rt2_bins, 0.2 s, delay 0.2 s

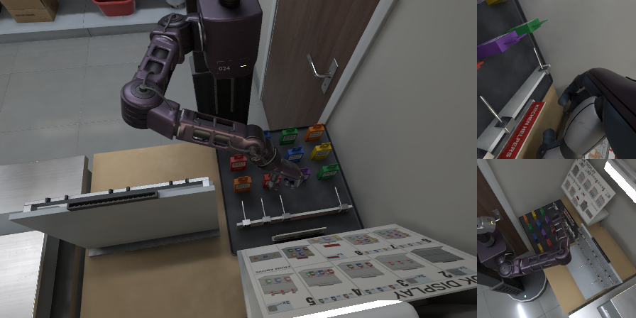R 543 67 1053, 49 -2 -87, 4 100 0, 22, tips 13 16 91, 13 63 92, 5 37 62, -9 34 55, -18 33 51. Base. Camera 783 -149 1768, -44 13 -89, 21 98 4

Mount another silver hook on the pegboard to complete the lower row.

0 134 128 104 128 128 128 187 128 128 128 128 128 128 128 128 128 128 128 128 128 128 128 128 128 128
